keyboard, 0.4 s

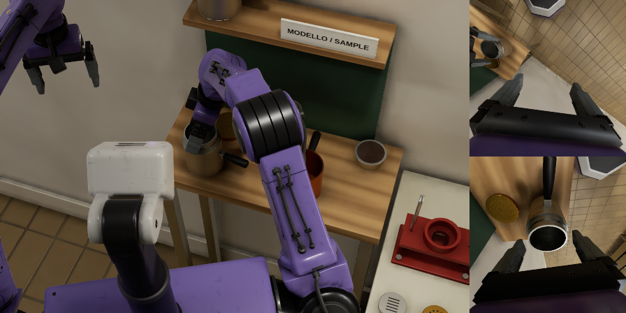R -133 1154 898, -30 95 8, -25 0 -97, 94. L -364 950 865, 0 100 0, -99 0 -13, 94. Base. Camera 1277, -4 81 58, 100 5 0

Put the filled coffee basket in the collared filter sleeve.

R> d70 r16 s13 i2 e15 l2
